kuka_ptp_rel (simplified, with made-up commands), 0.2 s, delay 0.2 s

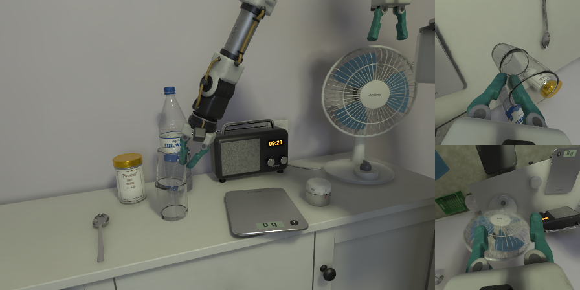R joints -29 10 11 116 -3 54 41, 339 47 415, 0 0 -100, 0 100 0, 72. L joints 29 67 -16 88 -6 5 -58, 411 542 145, 14 40 -91, 49 77 41, 3. Torso joints 856. Camera -238 641 360, 93 -25 -26, -28 -96 -5

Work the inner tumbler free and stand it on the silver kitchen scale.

R: PTP_REL {A1 0.07, A2 0.04, A3 -0.04, A4 -0.03, A5 0.03, A6 0.00, A7 -0.12}
L: PTP_REL {A1 7.51, A2 -1.78, A3 6.49, A4 1.56, A5 -1.94, A6 -2.99, A7 -3.01}
L: GRIP(0.0)
